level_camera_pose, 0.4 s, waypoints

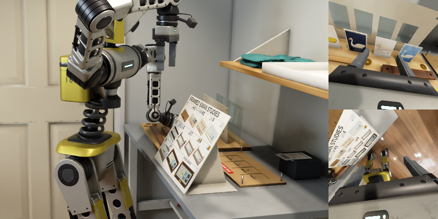R 12 166 1514, 0 100 0, -30 0 -95, 110. L 160 530 2224, 95 26 19, 20 0 -98, 76. Base. Camera 600, 1 20 98, 100 -3 0
R503541628500600500470500405110 L540633806595526519520500402076 B500500500

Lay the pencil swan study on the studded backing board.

L550636808595526519520500402076
